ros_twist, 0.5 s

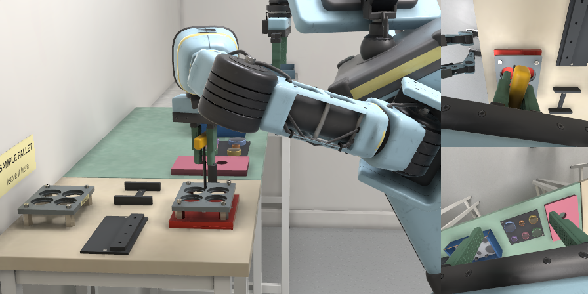R 375 -398 247, 0 0 -100, 0 100 0, 110. L 444 160 141, 0 0 -100, 99 -10 0, 15. Base. Camera 127 1398 511, 22 -94 -26, -98 -22 -2

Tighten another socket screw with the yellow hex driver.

right_twist: {linear: {x: 0.000, y: 0.000, z: 0.000}, angular: {x: 0.00, y: 0.00, z: 0.00}}
right_gripper: {position: 0.110}
left_twist: {linear: {x: 0.054, y: 0.005, z: 0.000}, angular: {x: -0.01, y: 0.00, z: 2.24}}
left_gripper: {position: 0.000}
cmd_vel: {linear: {x: 0.000, y: 0.000}, angular: {z: 0.000}}
